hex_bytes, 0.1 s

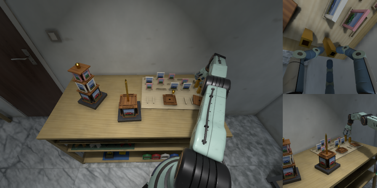R 501 657 771, 1 95 31, 3 -31 95, 37, tips 0 -27 146, 23 13 146, -24 13 146. Base. Head -34 47. Camera 764, 0 74 68, 100 0 0

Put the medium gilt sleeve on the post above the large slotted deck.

7FF7E8845800800800BCE800800800800800800800800800800800800800800
